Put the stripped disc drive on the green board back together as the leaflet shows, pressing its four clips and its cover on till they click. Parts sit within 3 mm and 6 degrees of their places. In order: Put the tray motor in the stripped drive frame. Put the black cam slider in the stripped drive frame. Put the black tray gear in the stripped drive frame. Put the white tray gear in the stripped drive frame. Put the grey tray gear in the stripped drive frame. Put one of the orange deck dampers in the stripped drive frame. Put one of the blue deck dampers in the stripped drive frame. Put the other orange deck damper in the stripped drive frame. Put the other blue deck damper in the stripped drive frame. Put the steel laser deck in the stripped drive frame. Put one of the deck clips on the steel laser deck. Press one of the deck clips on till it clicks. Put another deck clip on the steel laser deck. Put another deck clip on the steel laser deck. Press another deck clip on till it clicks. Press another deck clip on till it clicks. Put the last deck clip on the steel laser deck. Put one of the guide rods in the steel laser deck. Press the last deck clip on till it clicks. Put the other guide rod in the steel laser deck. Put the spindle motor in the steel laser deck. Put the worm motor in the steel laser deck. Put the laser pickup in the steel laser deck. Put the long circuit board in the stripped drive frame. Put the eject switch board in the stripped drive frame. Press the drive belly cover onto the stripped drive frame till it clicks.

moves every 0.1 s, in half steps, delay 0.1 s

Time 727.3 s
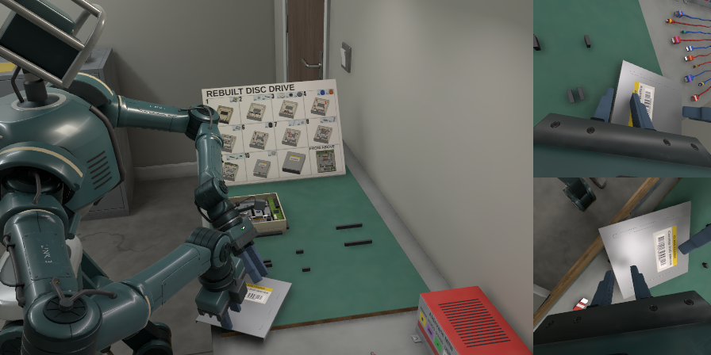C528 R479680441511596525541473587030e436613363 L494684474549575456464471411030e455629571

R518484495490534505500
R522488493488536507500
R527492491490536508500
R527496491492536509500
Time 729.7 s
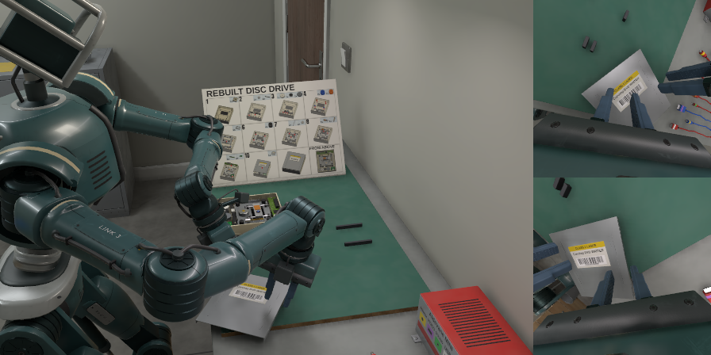C528 R501679451475597509591526468030e466617390 L484677469542590486531471409030e459630552

R500502500 L478500490493466514500
L477500487491466513500
L478502490491466513500
L478502490490466512500
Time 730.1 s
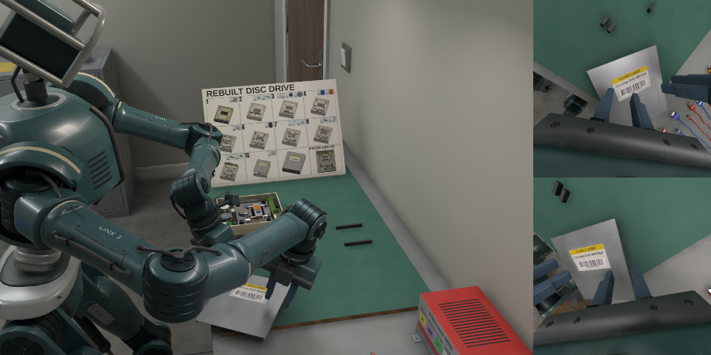C528 R502680452474596511589528464030e466618390 L478677467534593491558471424030e458633547

L478504490490466512500e488528485
L479504489489468510500
L479506489487468508500
L479510491487468508500
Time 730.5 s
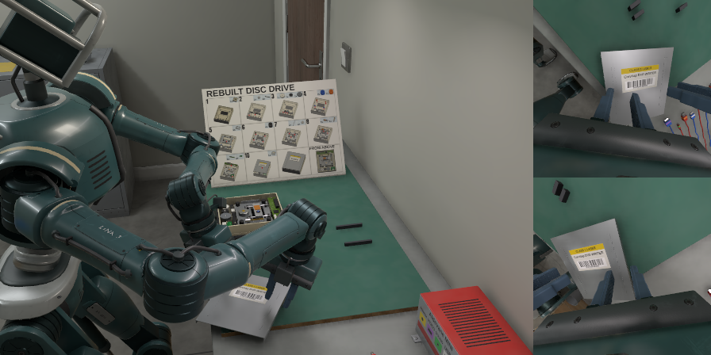C528 R502680452474596511589528464030e466618390 L474677464529595491577471442030e456638544

L483510494487468508500
L487510494490474505500
L493508496493482503500
L495504497496492502500
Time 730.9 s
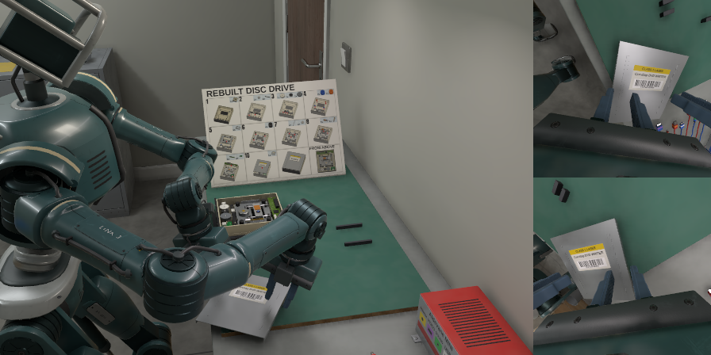C528 R502680452474596511589528464030e466618390 L471679463526596489588472462030e454642543

hold
L500500500
hold
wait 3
L499514502503498499500
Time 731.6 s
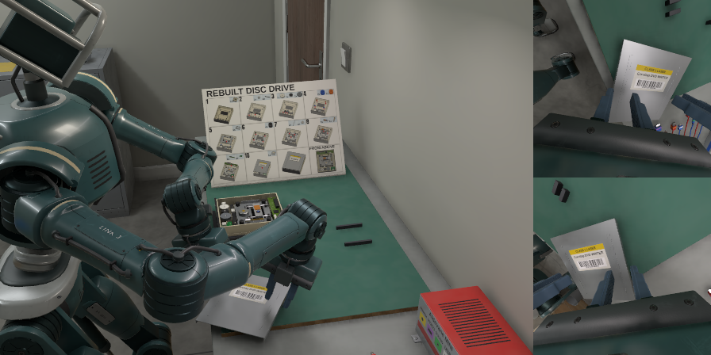C528 R502680452474596511589528464030e466618390 L470680463525596488589472464030e453643543

R500502500 L499526502504496501500
R496514502499498497500 L500528500
R491524506 L501522498
R491524506498498499500 L506514499
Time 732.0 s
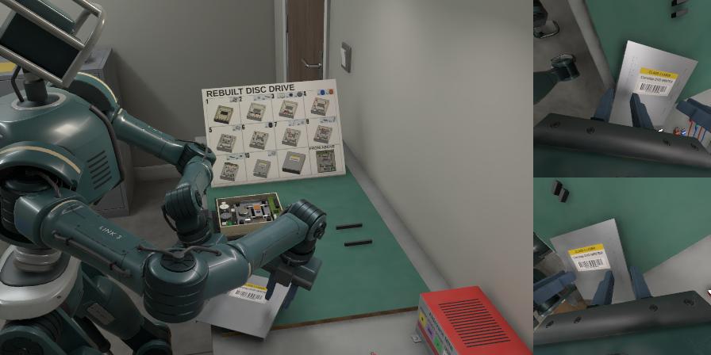C528 R501681452475596511589527464030e466618390 L470684463525596491590473465030e453644543

R492518505 L509506497
R490508505 L512500496
R487502506 L510498495
R486500507 L513498494
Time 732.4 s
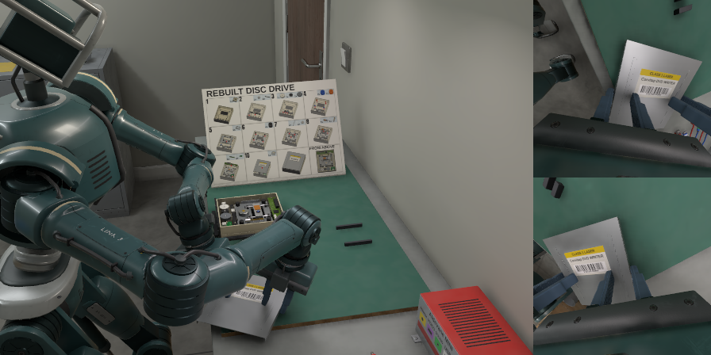C528 R500685453476596510590526465031e466620391 L472686463525596491590473465031e453644542

R482502510 L516498494
hold
hold
hold
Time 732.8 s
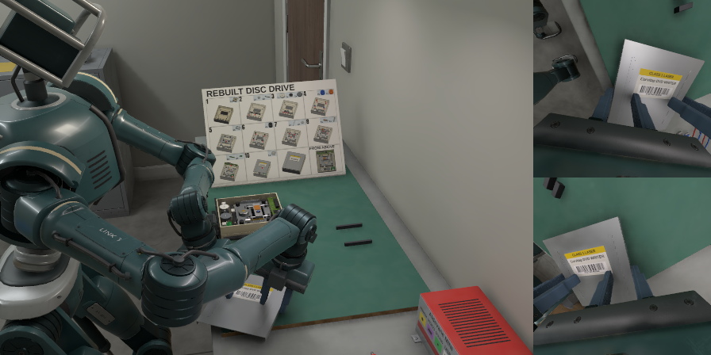C528 R499685453478597509590524464033e465619390 L472686462523597491590475465033e453644541

R481480507 L517474497
R481458507 L517452497
R482442512 L517434499497500493507e513478499
R482442520503502507500 L518434509497504493500e518464512
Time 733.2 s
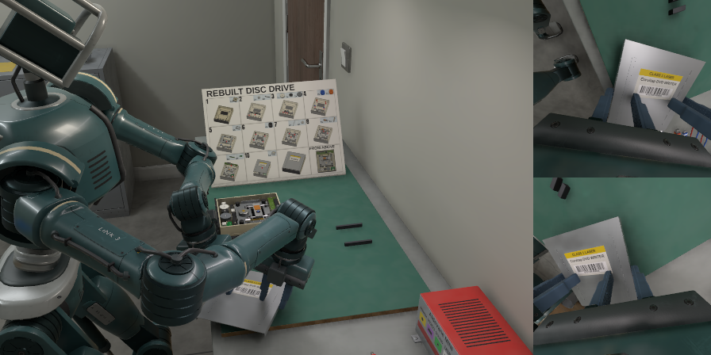C528 R499680453478597509590523464033e465618389 L472682462522597492590476465033e454642541

R482460543503514507507 L521452540495516492500e520458554
R481484566505528508500 L527476575495528492500
R479500584505534508500 L528492597496534495500
R478502588505536508500 L530494601496536495500
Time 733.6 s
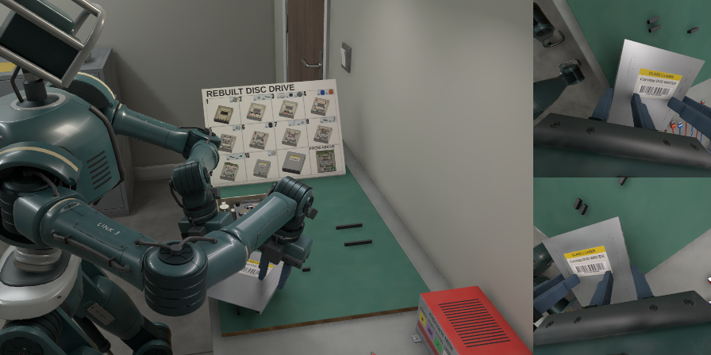C528 R499672459480597511586523455033e467615391 L473673471522597489586476455033e457636551

R476504592506538506500e521504540 L529494598494538494500
R475504593506538506500 L529494598494538494500
R475502596506536506500 L528494597494538494500
R475500596507536504500 L530494593494538494500
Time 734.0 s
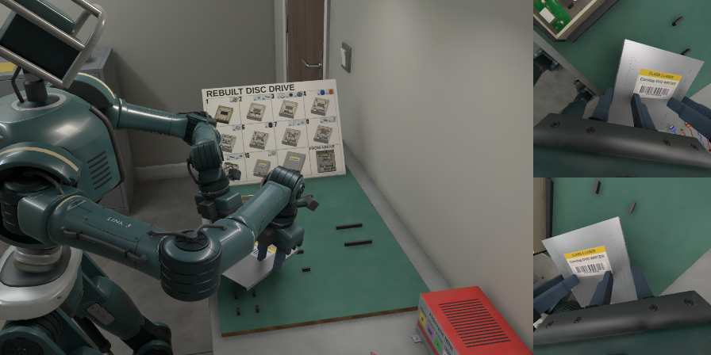C528 R497672474484597517570523433033e471615399 L476673493517597483571476433033e451634575

R474502598507538504500 L529494591494540494500e446496582
R475500601507538504500 L529494591496540495500e446498572
R475500603508538503500 L527496590495540497500
R475498603508536503500 L527496587493538496500
